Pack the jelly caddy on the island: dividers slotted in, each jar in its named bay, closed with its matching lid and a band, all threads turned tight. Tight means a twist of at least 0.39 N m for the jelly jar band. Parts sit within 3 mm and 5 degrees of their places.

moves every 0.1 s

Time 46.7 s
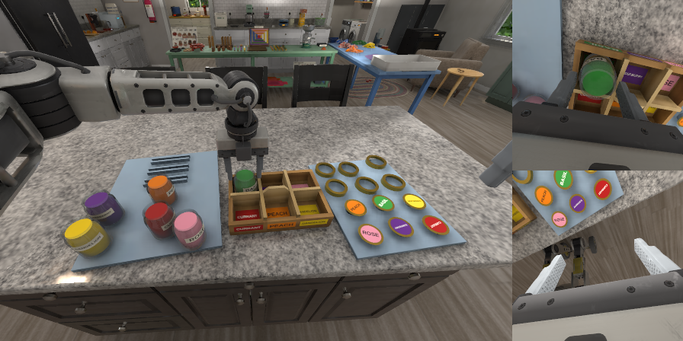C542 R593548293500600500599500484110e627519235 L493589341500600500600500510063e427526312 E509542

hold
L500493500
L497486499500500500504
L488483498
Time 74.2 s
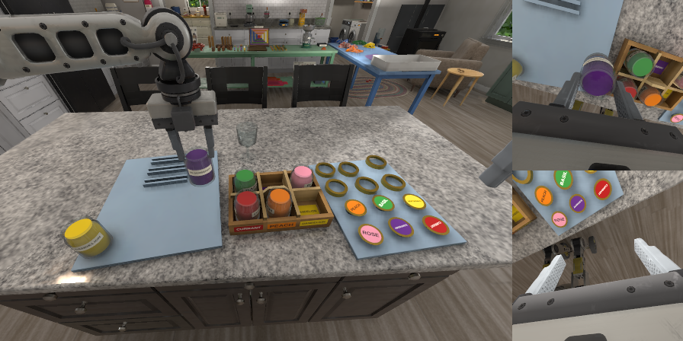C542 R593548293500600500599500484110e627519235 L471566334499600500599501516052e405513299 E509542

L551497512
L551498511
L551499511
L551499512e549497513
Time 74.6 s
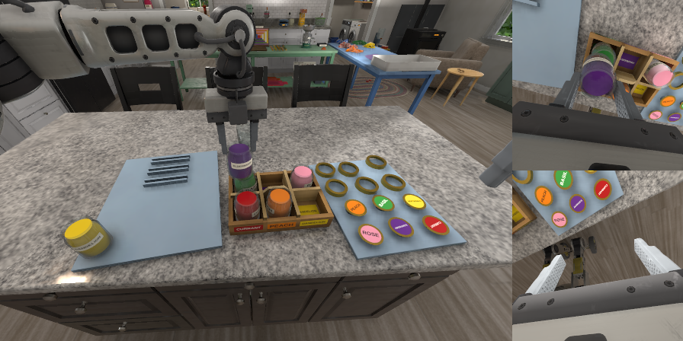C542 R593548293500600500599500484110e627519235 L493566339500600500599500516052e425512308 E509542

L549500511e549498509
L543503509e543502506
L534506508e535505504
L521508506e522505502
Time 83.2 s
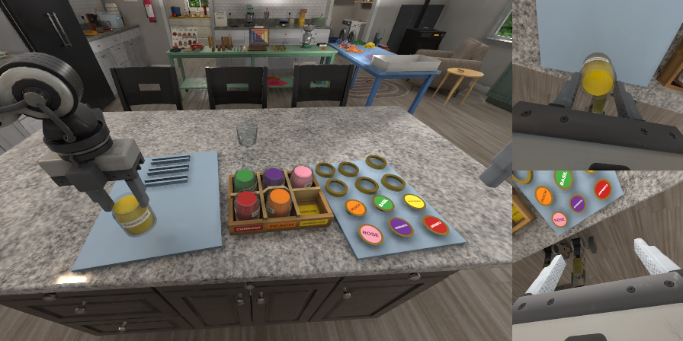C542 R594548293500600500599500484110e627519235 L442574308500600500599500516052e378524270 E509542

L551487510
L551486511
L551487510
L551488510
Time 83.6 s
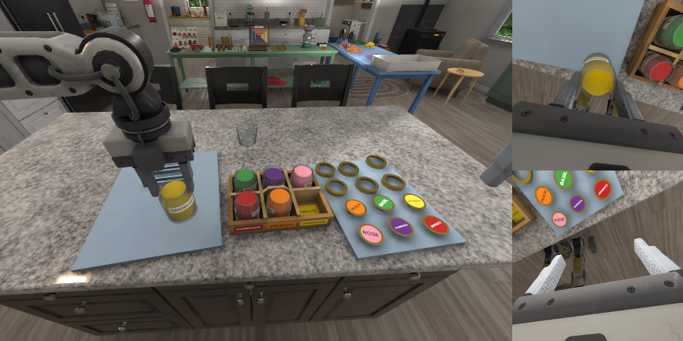C542 R593548293500600500599500484110e627519235 L464569312500600500599500516052e393514289 E509542

L551488511e544481532
L551490511e547482528
L552492510
L552495510
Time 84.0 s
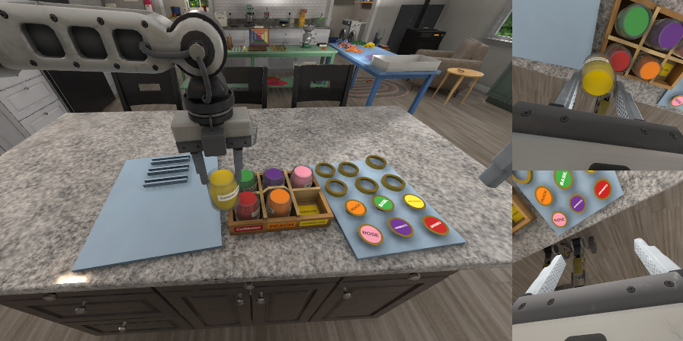C542 R593548293500600500599500484110e627519235 L484566316500600500599500516052e413508302 E509542

L552497511
L552499510
L552499510
L552499511
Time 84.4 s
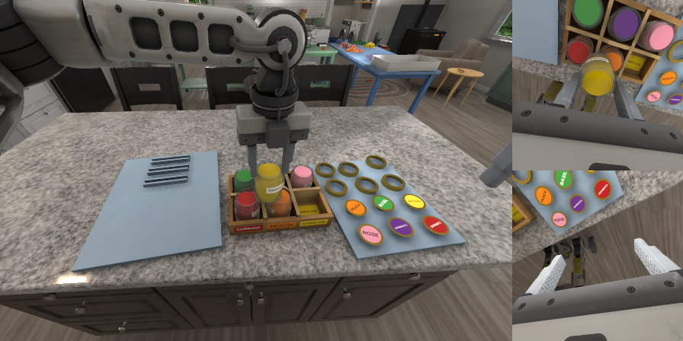C542 R593548293500600500599500484110e627519235 L509566321500600500599500516052e435507309 E509542

L552500511
L550503510
L545507510
L532510508
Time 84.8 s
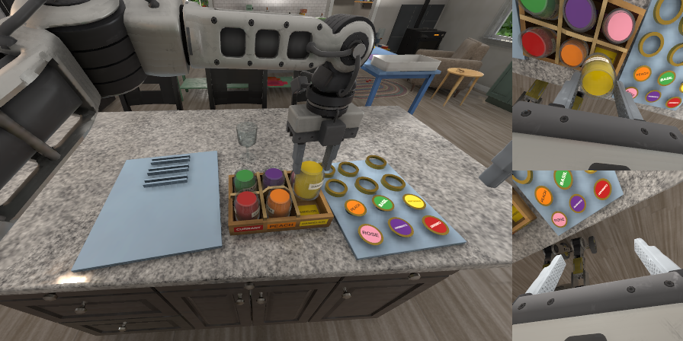C542 R593548293500600500599500484110e627519235 L528568324500600500599500516052e458510309 E509542

L518510505
L506506503
L501501502
hold
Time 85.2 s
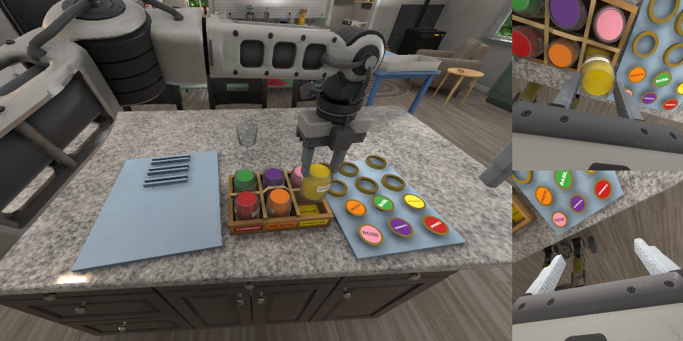C542 R593548293500600500599500484110e627519235 L533571326500600500599500516052e463512309 E509542

hold
L499504500
L499511500
L500520499
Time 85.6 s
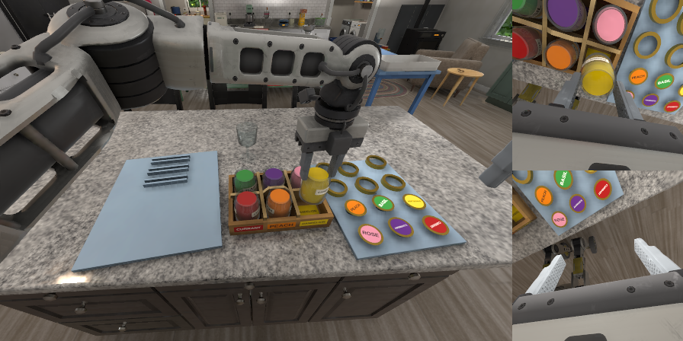C542 R593548293500600500599500484110e627519235 L533574326500600500599500516052e463513309 E509542

L500526499
L500529499
L500527500
L499520500
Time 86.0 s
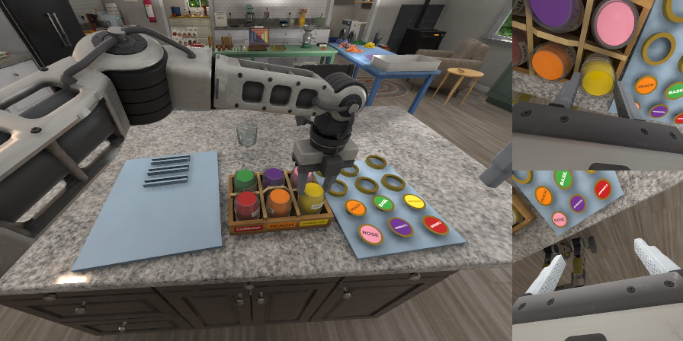C542 R593548293500600500599500484110e627519235 L533587326500600500599500516052e463519311 E509542

L500512500
L500504500
L500501499500500500510
hold
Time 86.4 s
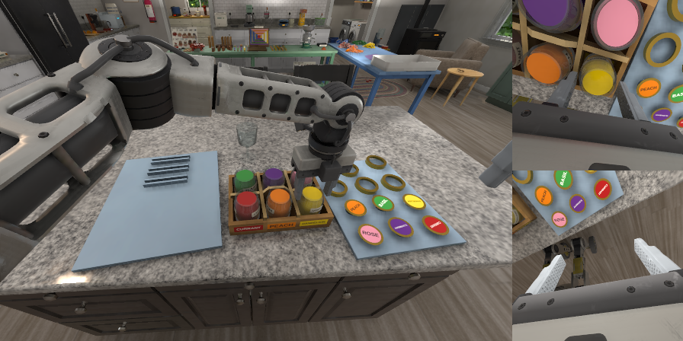C542 R593548293500600500599500484110e627519235 L533589325500600500599500516062e463521311 E509542

hold
hold
R502506503500500500460 L499493500
R504515506500500500460 L496485500500501500500
R507527511500500500469 L486482500500505500500
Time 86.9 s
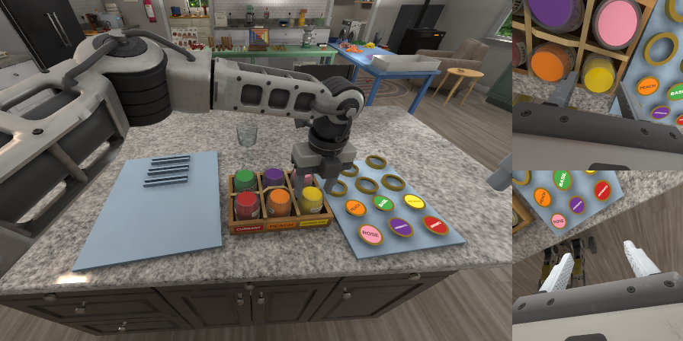C542 R594550294500600500599500484080e627520235 L533587325500600500599500515062e462519311 E509542

R509537517 L474485499500509500500e474486502
R511543520 L460490498500513500500
R512545520 L450493498500516500500
R511545519 L446494498499517501500
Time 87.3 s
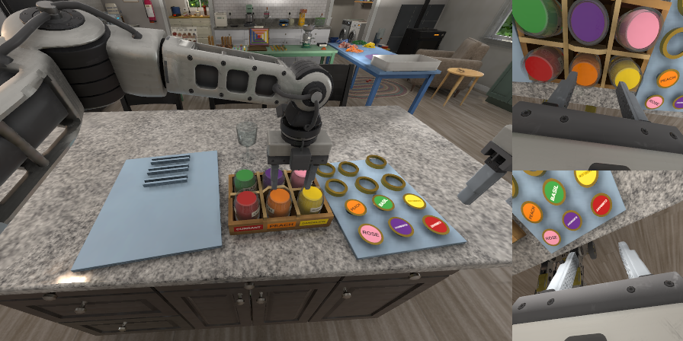C542 R599569302500600500599500484065e627524237 L516581325501600501600499497062e446514312 E509542

R511544519 L446494498499517501500
R512544519 L446494498500518500500
R511540518e497507513 L445495498500518500500
R508530514e497504511 L445495497500517501500
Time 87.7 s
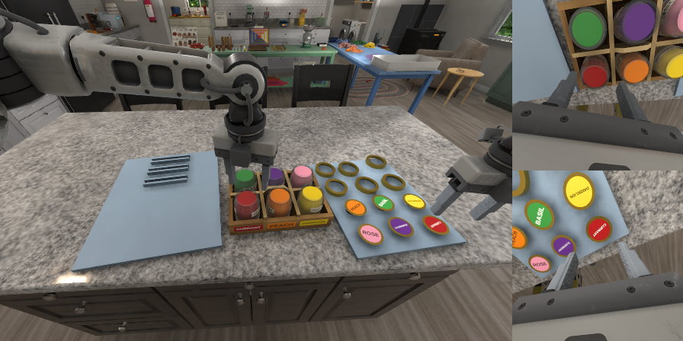C542 R603586309500600499599500484065e626528242 L496578324501600501596499474062e422514308 E509542

R505519509e498502507 L446495497500517501500
R502509504 L446494498499518501500
L445494498499518501500
L446495498500518500500
